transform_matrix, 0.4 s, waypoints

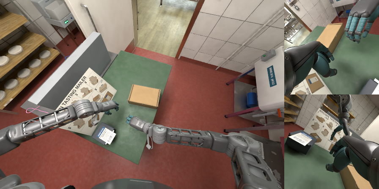R 296 84 991, 15 39 -91, 38 82 42, 35, tips 15 22 124, 21 74 125, 4 71 125, -13 72 122. L 364 219 1009, -10 3 -99, -71 70 9, 30, tips 15 -24 124, 22 -69 125, 4 -69 125, -12 -69 121. Base. Head 5 66. Camera 219 5 1663, 41 3 -91, 8 -100 0
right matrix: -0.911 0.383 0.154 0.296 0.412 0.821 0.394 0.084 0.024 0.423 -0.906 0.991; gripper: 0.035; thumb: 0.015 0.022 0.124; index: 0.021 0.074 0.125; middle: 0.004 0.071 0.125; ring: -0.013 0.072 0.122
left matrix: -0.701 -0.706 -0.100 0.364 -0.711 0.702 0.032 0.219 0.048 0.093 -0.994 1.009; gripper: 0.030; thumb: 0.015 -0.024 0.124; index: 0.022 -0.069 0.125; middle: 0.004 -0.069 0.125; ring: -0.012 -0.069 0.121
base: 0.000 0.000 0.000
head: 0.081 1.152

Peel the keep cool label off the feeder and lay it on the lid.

right matrix: -0.977 0.162 0.140 0.237 0.214 0.751 0.625 0.121 -0.004 0.640 -0.768 0.974; gripper: 0.033; thumb: 0.015 0.023 0.124; index: 0.022 0.072 0.125; middle: 0.004 0.072 0.125
left matrix: -0.943 -0.288 -0.169 0.314 -0.298 0.954 0.035 0.268 0.151 0.083 -0.985 0.990; gripper: 0.031; index: 0.022 -0.070 0.125
